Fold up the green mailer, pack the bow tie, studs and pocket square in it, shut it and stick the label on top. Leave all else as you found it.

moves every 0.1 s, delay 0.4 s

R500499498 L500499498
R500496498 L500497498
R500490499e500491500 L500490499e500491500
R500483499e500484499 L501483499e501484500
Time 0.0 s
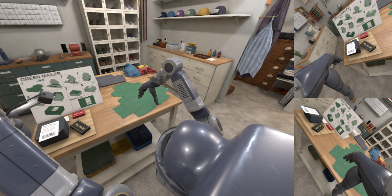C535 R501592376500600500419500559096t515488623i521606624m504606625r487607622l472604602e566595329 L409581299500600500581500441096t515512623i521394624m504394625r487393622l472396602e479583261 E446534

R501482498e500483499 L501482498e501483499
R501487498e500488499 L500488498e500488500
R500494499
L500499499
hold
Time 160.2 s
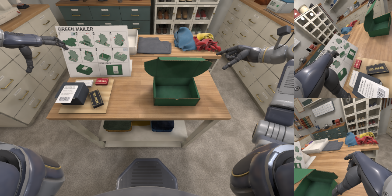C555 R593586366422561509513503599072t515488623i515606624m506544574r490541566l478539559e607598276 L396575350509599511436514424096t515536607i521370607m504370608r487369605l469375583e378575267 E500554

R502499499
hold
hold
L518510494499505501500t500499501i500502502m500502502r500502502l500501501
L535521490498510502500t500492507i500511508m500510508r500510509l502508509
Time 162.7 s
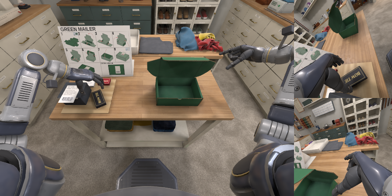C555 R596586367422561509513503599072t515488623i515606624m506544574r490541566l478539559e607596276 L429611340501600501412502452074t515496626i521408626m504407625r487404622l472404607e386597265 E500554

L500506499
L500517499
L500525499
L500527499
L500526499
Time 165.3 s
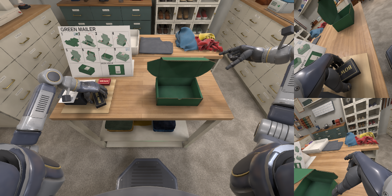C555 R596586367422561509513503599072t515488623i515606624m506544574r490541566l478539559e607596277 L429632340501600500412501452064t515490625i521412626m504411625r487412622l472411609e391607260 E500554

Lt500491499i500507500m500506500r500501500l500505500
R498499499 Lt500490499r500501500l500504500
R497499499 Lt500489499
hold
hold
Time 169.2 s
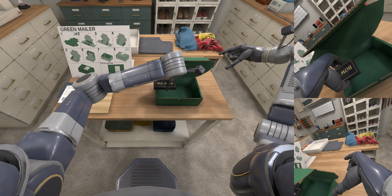C555 R595586366421561509513503599072t515488623i515606624m506544574r490541566l478539559e606597276 L526608346499600501498501400052t515484624i521418626m504418625r487418622l473422609e447579314 E500554

L498535502e498514495
L499519500500500500500
L499505499
hold
hold
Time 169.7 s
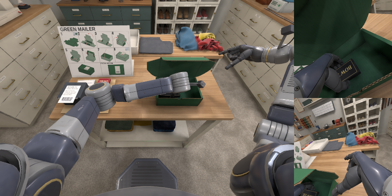C555 R595586366422561509513503599072t515488623i515606624m506544574r490541566l478539559e607597276 L533630348500600501498501400052t515484624i521418626m504418625r487418622l473422609e455587311 E500554

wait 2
Lt500495500i500503500m500502500
Lt500501500i500501500m500501500r500501500
Lt500502500i500498500m500498500r500498500l500498500
Lt500502500i500497500m500497500r500497500l500497500
Lt500503500i500495500m500495500r500495500l500495500
Lt500509500i500492500m500492500r500492500l500490500
Lt500510500l500490499
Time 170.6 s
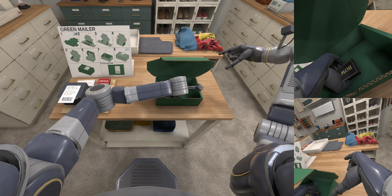C555 R595586366421561509513503599072t515488623i515606624m506544574r490541566l478539559e607597276 L533633348500600501498501400053t515486624i521418626m504418626r487418622l473422609e454589310 E500554

L499499499
Ll500496499
hold
hold
L499499499
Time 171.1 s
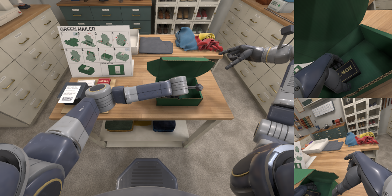C555 R595586366422561509513503599072t515488623i515606624m506544574r490541566l478539559e607597276 L533633348500600502498502400069t515494624i521410626m504410626r487410622l472411609e454589310 E500554

L499491499
L499477498
L498465495t500501500i500499500m500499500r500498500l500499500
L497456491e502479507
L488455490
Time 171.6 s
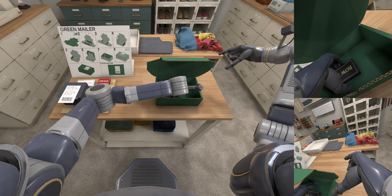C555 R595586366422561509513503599072t515488623i515606624m506544574r490541566l478539559e607597276 L533633348500600502498502400074t515497624i521409626m504409626r487409622l472407608e454589310 E500554

L475460491500500499500
L463472494500500498500
L454484496500499498500e461502499
L450491497500499498500e456503496
L450493498
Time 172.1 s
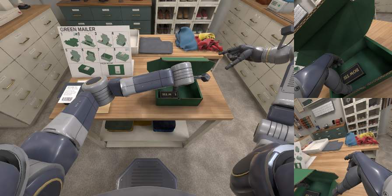C555 R595586366421561509513503599072t515488623i515606624m506544574r490541566l478539559e606597276 L531613345500600502498502400076t515498624i521408626m504408626r487407622l472407608e453581313 E500554

L450494499500500499500
L450494502500500498500
L451494507500499498500e456507481
L452494513501499498500e460503480
L453495518e465504479
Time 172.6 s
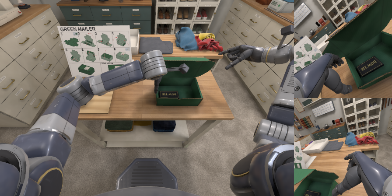C555 R595586366421561508513503599072t515488623i515606624m506544574r490541566l478539559e607597276 L507604343504600502499502400076t515498624i521408626m504408626r487407622l472407608e432582312 E500554

L454495520500500498500e471505479
L455495521e473504479
L455495522501499498500e477503480
L455495522501499498500e481502482
L455495522500499498500e484501484
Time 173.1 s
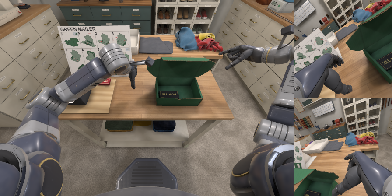C555 R595586366421561509513503599072t515488623i515606624m506544574r490541566l478539559e607597276 L480601349507600504500504400076t515498624i521408626m504408626r487407622l472407608e409586301 E500554

L455495522500499498500e486500486
L455495522501500498500e489499489
L456499521e491500490
L457506521e494501492
L466518517e497508491
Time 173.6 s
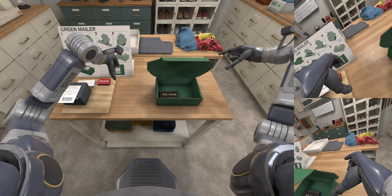C555 R595586366421561509513503599072t515488623i515606624m506544574r490541566l478539559e607597276 L456599362511599504501503400076t515498624i521408626m504408626r487407622l472407608e396587290 E500554

L480534509e501518489
L490534503e502518490
L496516501501499500500
L500503499
hold
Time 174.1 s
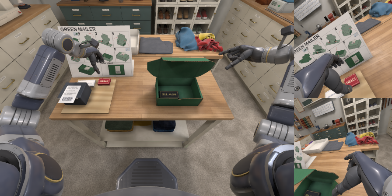C555 R595586366422561509513503599072t515488623i515606624m506544574r490541566l478539559e607597276 L433601374514599504501504400076t515498624i521408626m504408626r487407622l472407608e392588285 E500554

L500499499500500500500
L500505499
L500516499
L500525499500500499500
L500527499
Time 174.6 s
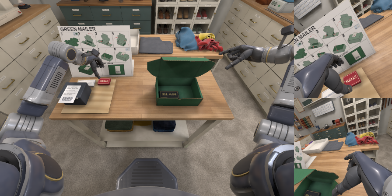C555 R595586366422561509513503599072t515488623i515606624m506544574r490541566l478539559e607597276 L430610375513599505502505400076t515498624i521408626m504408626r487407622l472407608e392593282 E500554

L500526499
L500525499
L499522499e503507495
L500518499
L500512499
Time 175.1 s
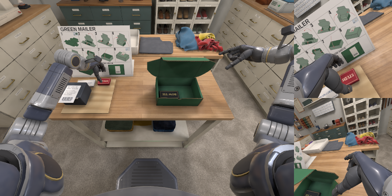C555 R595586366422561509513503599072t515488623i515606624m506544574r490541566l478539559e607597276 L431620375514599505502504400076t515498624i521408626m504408625r487407622l472407608e394599279 E500554

hold
hold
Lt500496500i500503500m500504500r500503500l500504501
Lt500495500m500505500r500504500l500505501
Lt500495500i500503500l500506501
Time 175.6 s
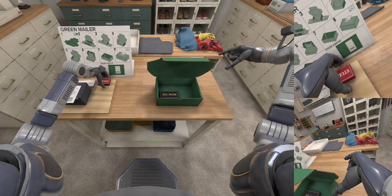C555 R595586366422561509513503599072t515488623i515606624m506544574r490541566l478539559e607597276 L431631375514599504502504400076t515498624i521408626m504408625r487407622l472407608e396604276 E500554

Lt500495500i500503500m500505500r500504500l500502500
Lt500495500i500503500m500505500r500504500l500499499
Lt500495500i500503500m500505500r500504500l499497498
Lt500495500i500503500m500505500r500505500
Lt500495500i500504500m500505500r500505500l499496498
